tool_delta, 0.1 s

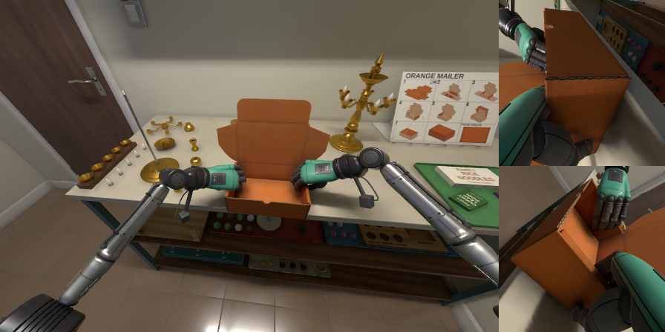R 169 440 385, -10 94 33, -98 -14 12, 5, tips 14 38 121, 21 57 123, 4 58 123, -12 59 121, -27 62 109. L -59 439 415, 17 69 70, -99 9 14, 5, tips 14 -36 124, 21 -55 124, 4 -56 125, -13 -58 121, -28 -59 109. Base. Head 7 33. Camera 1287, -1 66 75, 100 2 0

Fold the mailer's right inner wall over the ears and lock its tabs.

R499502500495500502495t504519492i499493497m500495498r500494498l500497500 L504499504501498501495t502480492i499509496m500506497r500502499l500501500 B500500500
